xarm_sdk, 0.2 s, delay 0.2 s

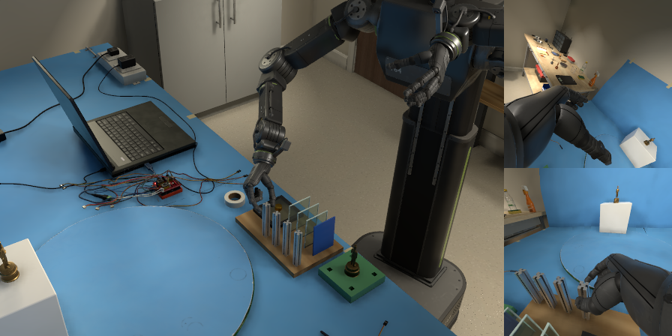R 561 -164 119, 20 64 -74, 95 -30 0, 16, tips 13 19 104, 13 59 105, 5 37 63, -8 34 56, -18 33 50. L 502 129 572, 71 -61 -36, -61 -78 12, 81, tips 13 10 103, 18 -89 104, 3 -89 105, -11 -90 102, -24 -88 86. Base. Camera 1505 604 1142, -61 -53 -59, -65 76 0
right.set_servo_cartesian([561.0, -164.3, 119.3, -179.8, -42.4, 72.6])
right.set_gripper_position(170)
right.move_thumb(12.5, 19.3, 104.0)
right.move_index(13.1, 59.3, 104.9)
right.move_middle(5.2, 36.8, 62.7)
right.move_ring(-8.1, 33.8, 55.6)
right.move_little(-18.3, 32.5, 49.7)
left.set_servo_cartesian([502.3, 129.4, 572.2, 162.0, -67.9, -21.3])
left.set_gripper_position(850)
left.move_thumb(12.6, 10.3, 103.3)
left.move_index(17.8, -89.0, 104.3)
left.move_middle(3.3, -89.5, 105.3)
left.move_ring(-10.6, -90.1, 102.1)
left.move_little(-23.6, -87.9, 85.7)
base.move(0.0, 0.0, 0.0)

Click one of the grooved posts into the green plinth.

right.set_servo_cartesian([561.1, -164.4, 119.5, -179.8, -42.3, 72.6])
right.set_gripper_position(89)
right.move_thumb(12.6, 24.9, 104.0)
right.move_index(12.4, 54.0, 105.0)
right.move_ring(-9.0, 33.4, 55.3)
right.move_little(-18.1, 32.5, 49.7)
left.set_servo_cartesian([502.4, 129.4, 572.2, 161.9, -67.8, -21.3])
base.move(-0.2, -0.1, 0.0)
